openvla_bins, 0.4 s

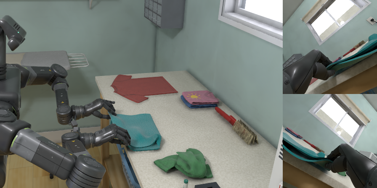R -63 188 1397, 77 45 45, 57 -80 -17, 3, tips 17 34 126, 23 53 126, 4 53 127, -13 49 123, -28 49 109. L -134 96 1616, 79 42 44, -54 82 20, 3, tips 15 -33 125, 23 -53 126, 3 -50 126, -13 -48 122, -28 -88 110. Base. Camera 1638, 3 -91 -40

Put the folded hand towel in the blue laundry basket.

138 104 119 124 123 140 0 128 128 128 128 128 128 128 128 128 128 128 128 128 128 128 138 101 120 122 122 142 0 128 128 128 128 128 128 128 128 128 128 128 128 128 128 128 128 128 128
